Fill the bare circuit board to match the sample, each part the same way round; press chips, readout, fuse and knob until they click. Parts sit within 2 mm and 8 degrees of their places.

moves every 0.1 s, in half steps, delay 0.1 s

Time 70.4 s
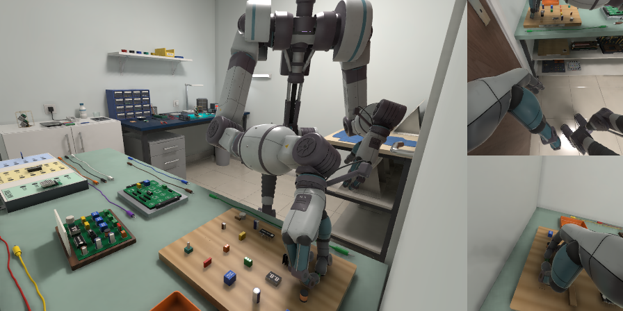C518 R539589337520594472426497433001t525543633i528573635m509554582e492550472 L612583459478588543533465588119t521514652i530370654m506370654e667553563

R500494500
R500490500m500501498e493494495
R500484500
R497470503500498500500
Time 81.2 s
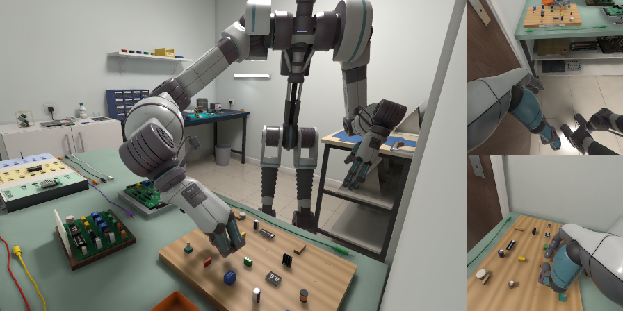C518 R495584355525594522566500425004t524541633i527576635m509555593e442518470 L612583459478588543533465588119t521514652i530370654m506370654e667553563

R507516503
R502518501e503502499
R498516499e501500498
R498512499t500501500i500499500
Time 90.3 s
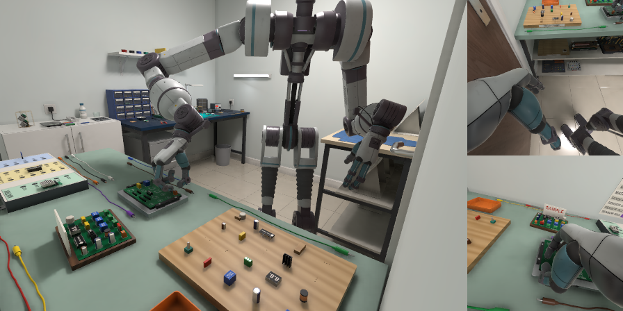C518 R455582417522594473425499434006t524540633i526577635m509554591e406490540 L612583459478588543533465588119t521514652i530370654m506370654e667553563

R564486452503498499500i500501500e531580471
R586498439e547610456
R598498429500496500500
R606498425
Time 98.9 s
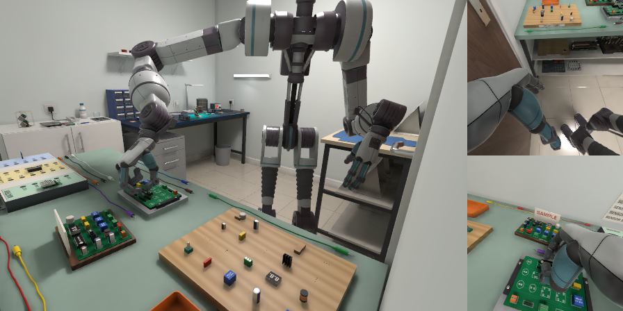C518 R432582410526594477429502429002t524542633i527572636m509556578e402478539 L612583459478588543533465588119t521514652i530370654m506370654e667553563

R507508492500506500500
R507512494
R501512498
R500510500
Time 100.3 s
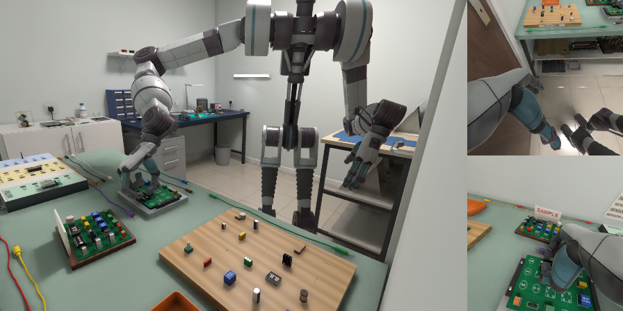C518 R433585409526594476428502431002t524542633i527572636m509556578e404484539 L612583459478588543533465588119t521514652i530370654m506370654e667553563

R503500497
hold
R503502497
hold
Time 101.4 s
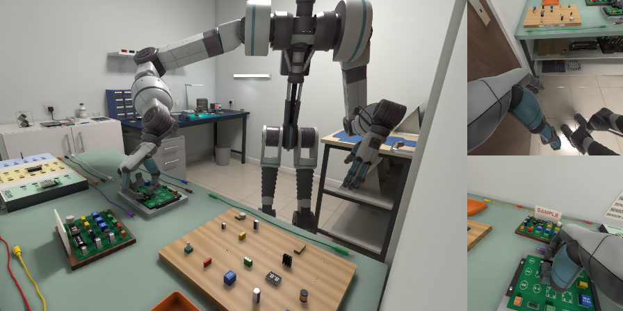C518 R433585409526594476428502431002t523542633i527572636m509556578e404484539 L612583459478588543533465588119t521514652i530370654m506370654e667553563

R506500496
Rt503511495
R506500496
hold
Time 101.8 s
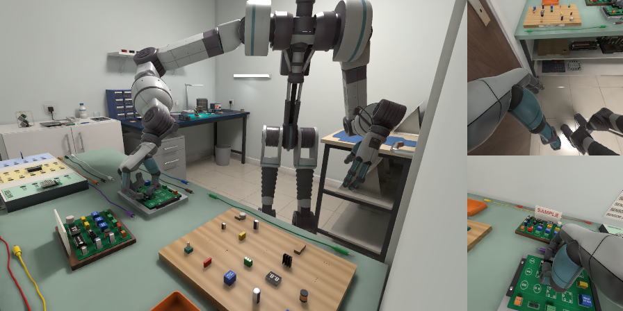C518 R433585409526594476427502431002t523542633i527572636m509556578e404484539 L612583459478588543533465588119t521514652i530370654m506370654e667553563

hold
hold
R503502497
hold
R503504497
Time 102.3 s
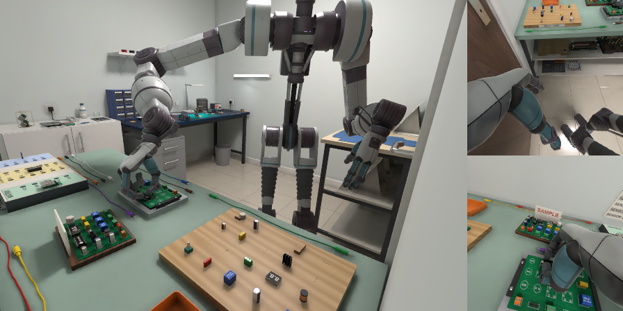C518 R433585409526594476427502431002t523542633i527572636m509556578e404485539 L612583459478588543533466588119t521514652i530370654m506370654e667553563

hold
hold
hold
R502502501t502505498i501495498
R499504502t500500501i500499500
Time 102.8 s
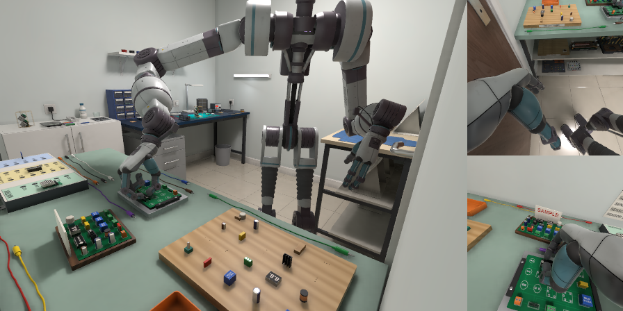C518 R433585409526594476428502431002t523542633i527572636m509556578e404485539 L612583459478588543533465588119t521514652i530370654m506370654e667553563

Rt500499500i500501500
hold
Rt500498500i500502500
Rt500498500i500502500
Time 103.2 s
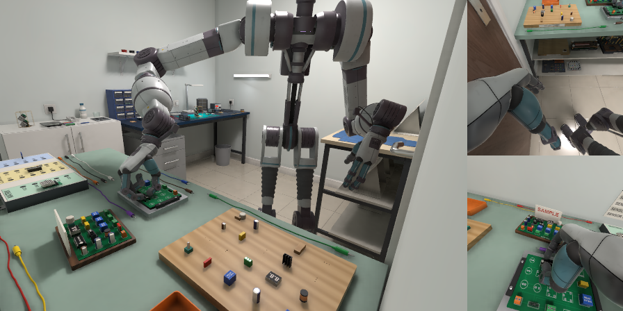C518 R433586409526594476428502431003t523541633i527574636m509556578e404485539 L612583459478588543533465588119t521514652i530370654m506370654e667553563

Rt500497500i500502500
Rt500499500i499502500m500499506
R500496500t501501500m500497509
R500494500m500498509
R500492500m500500507
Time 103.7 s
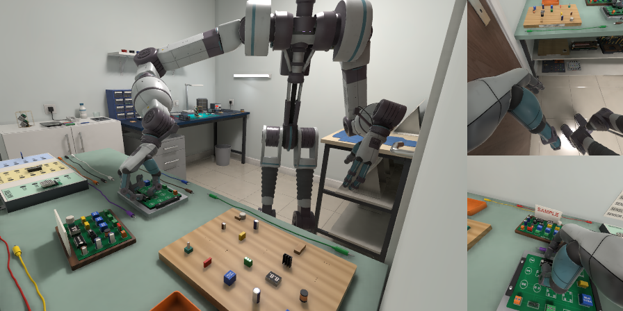C518 R433585409526594476428502431005t524540633i526576636m509554586e404484539 L612583459478588543533465588119t521514652i530370654m506370654e667553563

R500492500t500502500i500497500m499501506
R497490501499500504500t500505500i501494500
R496490505m500500502
R496496505t500504500i501494500
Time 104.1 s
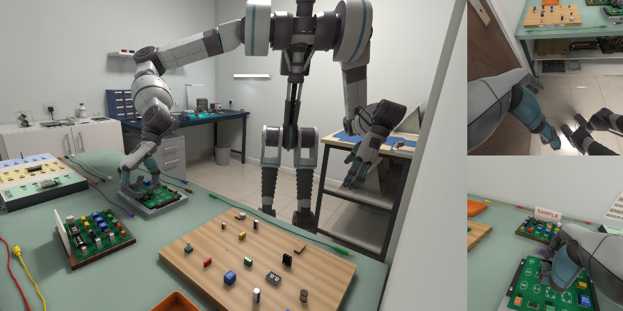C518 R433584409524594475428501431000t524543633i527572636m508554592e403482539 L612583459478588543533465588119t521514652i530370654m506370654e667553563

R499502502t500503500i501494500
R500506500t500503500
R500506500t500504499i500497499
R500508500t500504499
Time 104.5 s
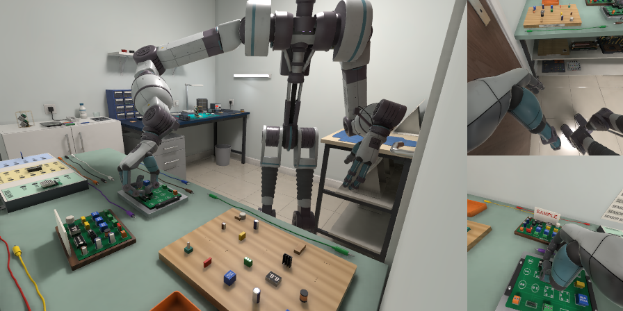C518 R433584410524594475428500431000t524547634i528566636m509554593e403483539 L612583459478588543533465588119t521514652i530370654m506370654e667553563

R500512500t500501499i500498499
R500516500i501497499m500500497
R500520500t501502499i501496498m500500496
R500522500t501507497i501493496m500500496
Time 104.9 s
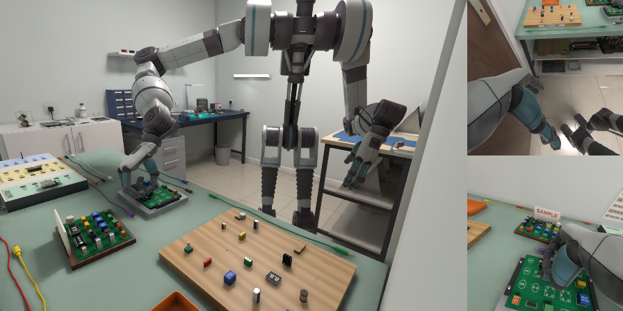C518 R433585410524594475428500431000t524548632i528565635m509554591e404484539 L612583459478588543533466588119t521514652i530370654m506370654e667553563

R500524500502500501500t501510496i501490494m500500496
R500524500m500500496
R500522500i502491496m500500496
R500514500m500500496
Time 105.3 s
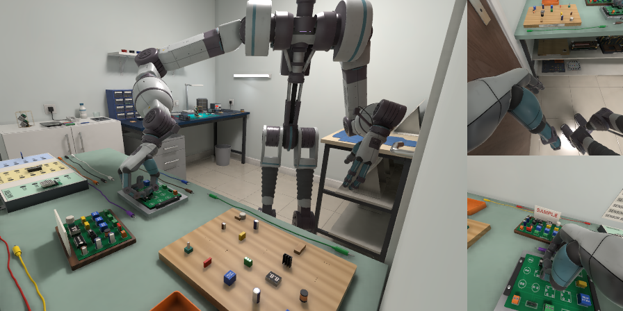C518 R433586410523594475428500431000t525549630i528564633m509554586e404485539 L613583459478588543533465588119t521514652i530370654m506370654e667553563

R500506500m500500496
R500494500m500500496
R500486500m500501497
R501486498t501509496m500501498
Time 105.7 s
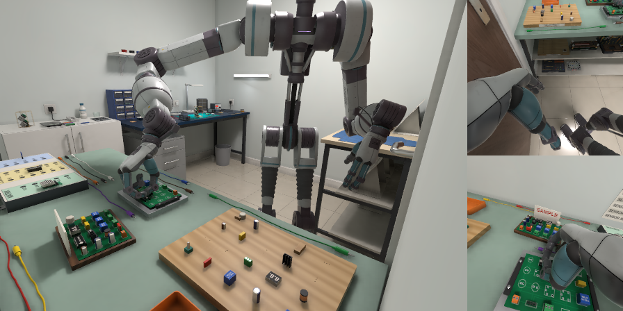C518 R433585410524594476428501431000t524550632i531563635m509554580e404483539 L612583459478588543533465588119t521514652i530370654m506370654e667553563

hold
Rm500501499
hold
R500498500
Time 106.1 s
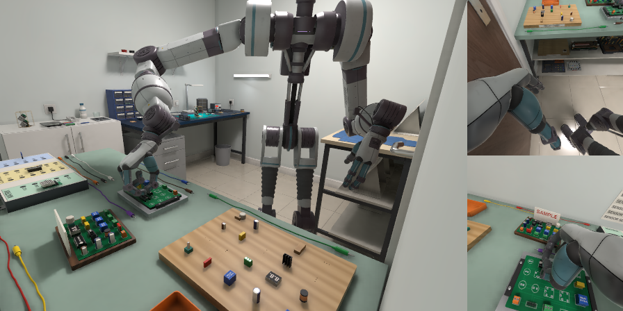C518 R433584410524594476428500431000t524550632i531563635m509556579e403483539 L612583459478588543533466588119t521514652i530370654m506370654e667553563

R501490496500496500500t501505497i498495496m500499503
R505480491500492500500t500496500i498505499m500498509
R519478473499480502500t500491501i498512501m500501509
R533484453499468502500t500491501i499512501m500499509
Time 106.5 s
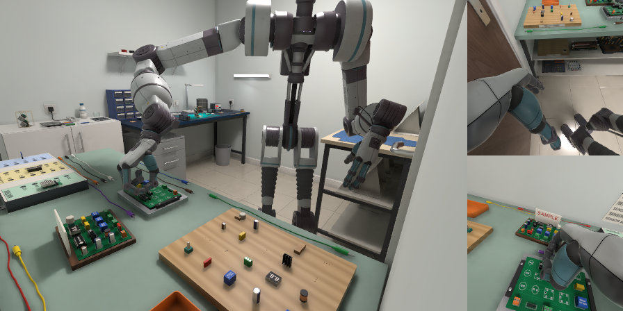C518 R433581408524594476430500428000t524548632i529566634m509554585e403481538 L612583459478588543533466588119t521514652i530370654m506370654e667553563

R550494432500458500500i498508501m500500506
R556496417498452499500t500498501m500499504e514544443
R562500412498448499500i499500500e515540429
R562498412496446500500
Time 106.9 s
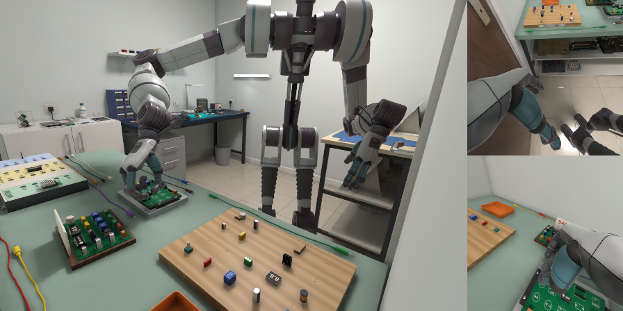C518 R444579394530594484455499411005t524540633i527577635m509554592e406490527 L612583459478588543533465588119t521514652i530370654m506370654e667553563

R561500414496448499500
R561498414498448499500t500501500i500499500
R559498414498448499500
R562500412496448499500
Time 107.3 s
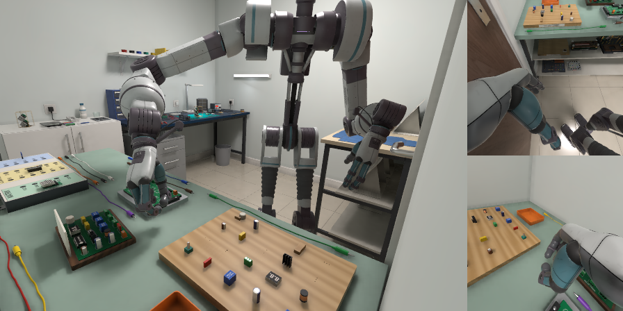C518 R457579377533594495491498400004t524541633i527576635m509554593e411497509 L612583459478588543533465588119t521514652i530370654m506370654e667553563

R565500411496448499500
R569500406498444499500
R571498401497440501500
R568500408496444499500
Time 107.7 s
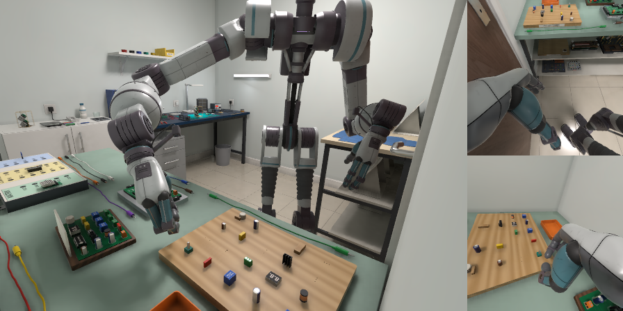C518 R470579359534594506529496404003t524541633i527575635m509554593e424507485 L612583459478588543533465588119t521514652i530370654m506370654e667553563

R558500424496454499500
R541504445497466501500
R530508460499474502500
R518512475499482502500
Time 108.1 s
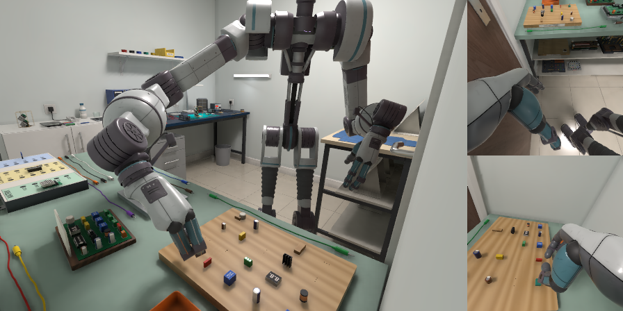C518 R481580345531594514556494418003t524541633i527575635m509554593e440511465 L612583458478588543533465588119t521514652i530370654m506370654e667553563

R511514487500488500500
R502510494
hold
hold
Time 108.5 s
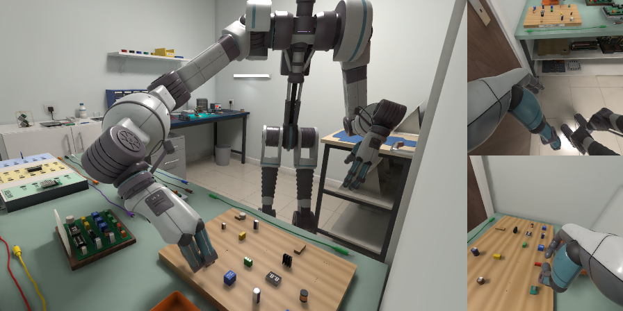C518 R483582342530594517562494422003t524541633i527575635m509554593e444511461 L612583459478588543533465588119t521514652i530370654m506370654e667553563

hold
hold
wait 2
R500502500
hold
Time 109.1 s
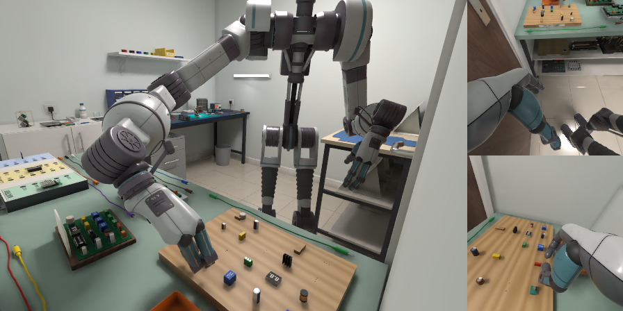C518 R483582342530594517562494422003t524541633i527575635m509554593e444511461 L612583459478588543533465588119t521514652i530370654m506370654e667553563

R500502500
hold
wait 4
R512508509
R522514515498500499500
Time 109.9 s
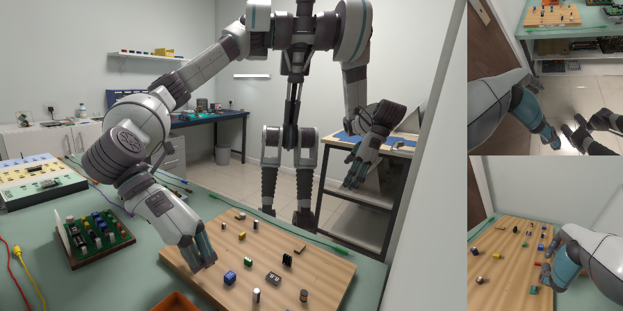C518 R483582343530594517562494422003t524541633i527575635m509554593e444511461 L612583459478588543533465588119t521514652i530370654m506370654e667553563

R521520517
R513518510
R507516503
R504518501
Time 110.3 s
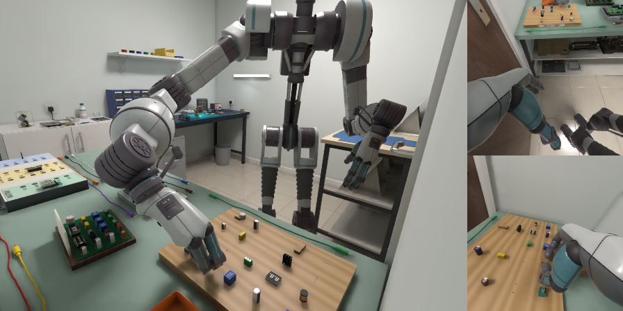C518 R487586345530594516562493422003t524541633i527575635m509554593e444514463 L612583459478588543533466588119t521514652i530370654m506370654e667553563

R500516500
R500512500t500501500i500498500
R500506500t500504500i501495500
R499504502
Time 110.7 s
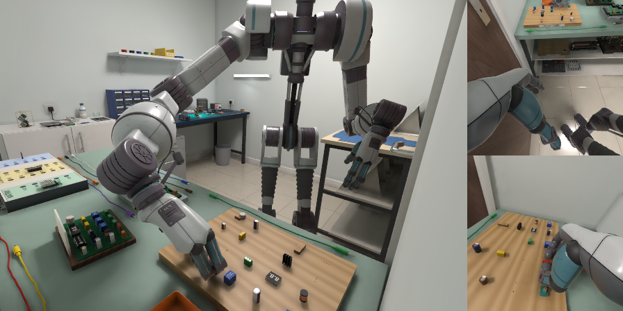C518 R487589345530594516562493422001t524543633i527573635m509554593e445515463 L612583459478588543533465588119t521514652i530370654m506370654e667553563

Rt500504500i501495500
R500502500t500504500i500495500
Ri500495500
Rt500501499i500499499
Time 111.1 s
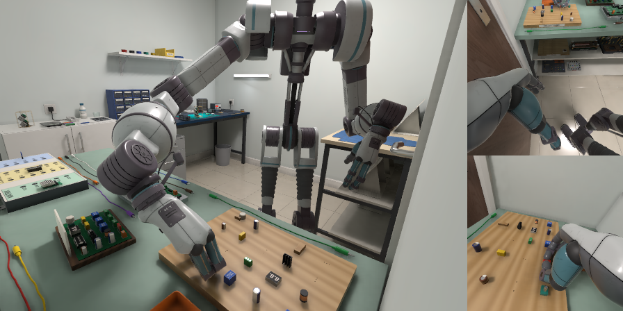C518 R487589345530594516562493422000t524546634i527568636m509554593e445515463 L612583459478588543533465588119t521514652i530370654m506370654e667553563

Rt501505496i501495496m500500497
Rt501509494i502492494m500499496
Rt501509495i502491495m500500496
Rt501509496m500500496
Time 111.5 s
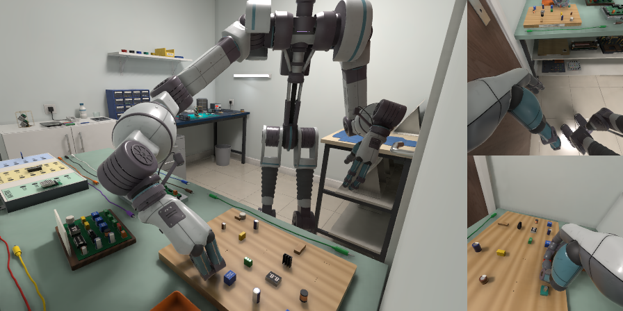C518 R487589345530594516562493422000t524548632i528568634m509554589e445515463 L612583459478588543533465588119t521514652i530370654m506370654e667553563

Ri501491496m500500496
Rm500500496
Rm500500496
R498498499
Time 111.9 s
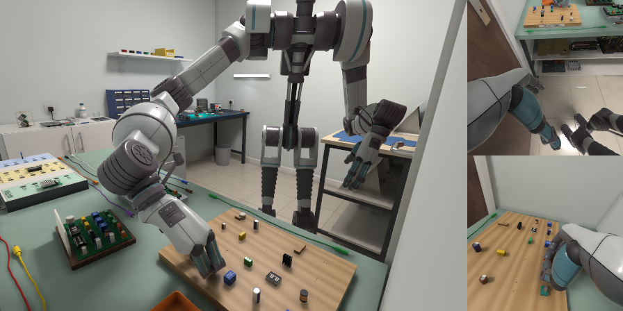C518 R487589345530594516562493422000t524548632i528567635m509554584e445515463 L612583459478588543533465588119t521514652i530370654m506370654e667553563

R498494499i502491495m500500496
R500490500
R499484502500502500500
R498472506500506500500m500502498
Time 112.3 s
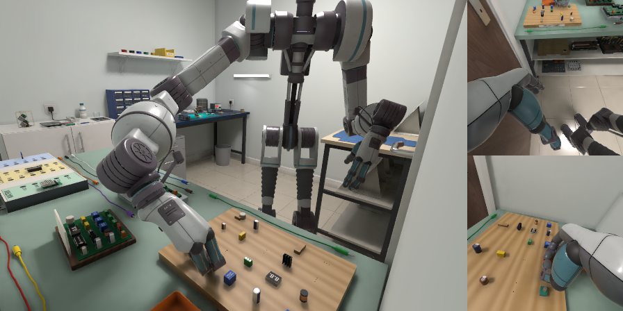C518 R487587345530594516562493422000t524548632i528567635m509554580e444514464 L612583459478588543533465588119t521514652i530370654m506370654e667553563

R493462512500512500500
R479464537500526500500e432480566
R463474567500538500500
R450488596500550500500
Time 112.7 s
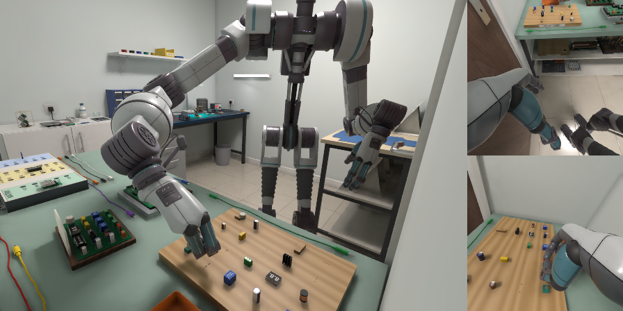C518 R483581352531594511548494412000t524548632i528567635m509556578e432511476 L613583458478588543533465588119t521514652i530370654m506370654e667553563

R446496610501556498500
R447500608499554497500
R455500598499550497500
R459502589501546498500
